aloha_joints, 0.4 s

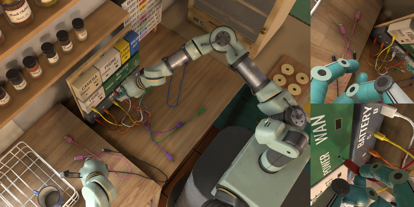R joints 111 12 -124 89 -112 38 93, 646 32 166, 52 36 -78, -85 31 -43, 13, tips 0 27 99, 8 0 144, -9 1 144. L joints 128 77 -107 121 -108 77 0, 486 339 298, 58 -27 -77, 70 -32 64, 20, tips 0 -28 100, 12 -7 146, -11 -7 146. Torso joints 388. Base. Camera 148 435 1333, 27 -36 -89, -77 -64 2
[2.232, 1.353, -1.869, 2.114, -1.893, 1.343, -0.004, 0.14, 0.000, -0.028, 0.100, 0.012, -0.007, 0.146, -0.011, -0.007, 0.146, 1.939, 0.217, -2.166, 1.551, -1.950, 0.666, 1.617, 0.09, 0.000, 0.027, 0.099, 0.008, 0.000, 0.144, -0.009, 0.001, 0.144, 0.388, 0.000, 0.000, 0.000]

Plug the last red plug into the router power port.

[2.232, 1.353, -1.868, 2.115, -1.893, 1.343, -0.003, 0.14, 0.000, -0.029, 0.102, 0.012, -0.008, 0.146, -0.011, -0.007, 0.146, 1.934, 0.210, -2.167, 1.544, -1.971, 0.667, 1.640, 0.00, 0.000, 0.027, 0.100, -0.005, 0.000, 0.137, 0.005, -0.002, 0.137, 0.388, 0.000, 0.000, 0.000]
